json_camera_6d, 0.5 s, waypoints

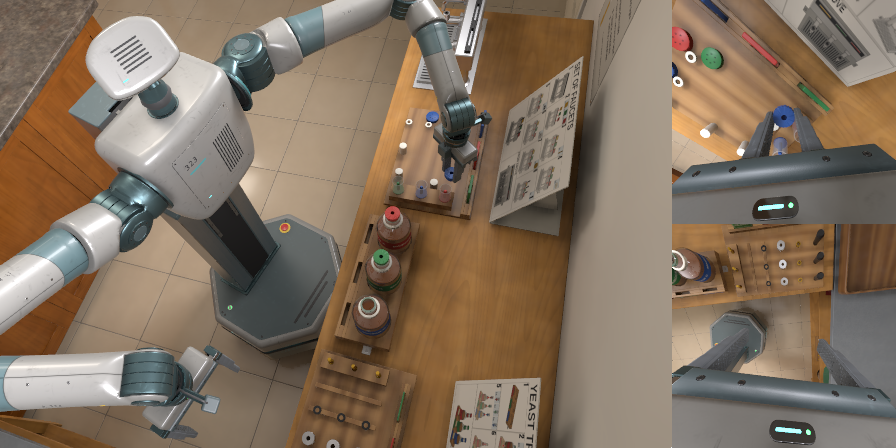R -242 340 956, 14 44 89, -52 80 -31, 128. L 336 -150 1428, 14 45 88, 53 72 -45, 37. Base. Camera 1345, -14 -44 -89
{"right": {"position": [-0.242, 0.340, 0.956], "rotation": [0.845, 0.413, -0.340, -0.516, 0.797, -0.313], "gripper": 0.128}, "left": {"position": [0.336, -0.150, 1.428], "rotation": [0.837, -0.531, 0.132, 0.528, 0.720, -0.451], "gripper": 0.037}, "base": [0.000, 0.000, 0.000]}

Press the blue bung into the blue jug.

{"right": {"position": [-0.242, 0.340, 0.955], "rotation": [0.844, 0.413, -0.342, -0.516, 0.797, -0.313], "gripper": 0.128}, "left": {"position": [0.281, -0.118, 1.316], "rotation": [0.926, -0.375, 0.041, 0.350, 0.813, -0.465], "gripper": 0.000}, "base": [0.000, 0.000, 0.000]}
